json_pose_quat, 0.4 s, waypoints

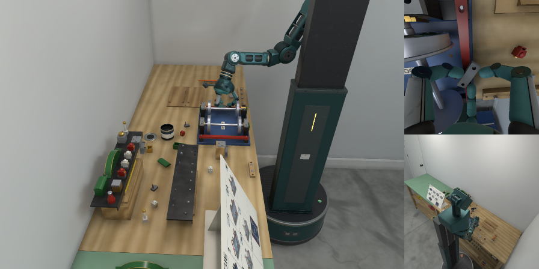R -75 428 39, 6 -3 -100, 85 -53 7, 33, tips 0 -25 136, 21 12 137, -22 12 137. Base. Camera -1472 489 854, 81 3 -58, 4 -100 1
{"arm": {"position": [-0.075, 0.428, 0.039], "rotation": [0.028, 0.874, 0.485, 0.021], "gripper": 0.033, "thumb": [0.000, -0.025, 0.136], "index": [0.021, 0.012, 0.137], "middle": [-0.022, 0.012, 0.137]}, "base": [0.000, 0.000, 0.000]}

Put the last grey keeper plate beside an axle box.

{"arm": {"position": [-0.075, 0.428, 0.052], "rotation": [0.028, 0.873, 0.486, 0.021], "gripper": 0.034, "thumb": [0.000, -0.025, 0.137], "index": [0.021, 0.012, 0.136], "middle": [-0.021, 0.012, 0.136]}}
